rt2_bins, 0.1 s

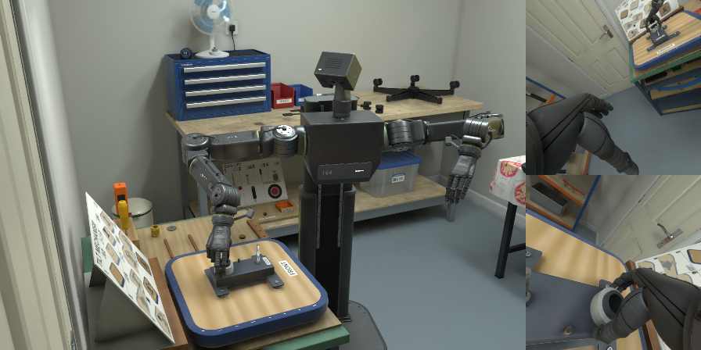R 466 -448 124, 0 -2 -100, 97 -26 0, 64, tips 13 1 105, 20 78 105, 5 78 105, -9 34 55, -18 34 49. L 430 251 292, 0 0 -100, -71 70 0, 81, tips 13 10 103, 18 -89 104, 3 -90 105, -11 -90 102, -24 -88 86. Base. Camera 1708 -471 890, -93 10 -36, 12 99 -1

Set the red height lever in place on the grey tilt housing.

0 128 128 135 128 128 128 51 128 128 128 128 128 128 128 128 128 128 128 128 128 128 128 128 128 128 128 128 128 0 128 128 128 128 128 128 128 128 128 128 128 128 128 128 128 128 128 128
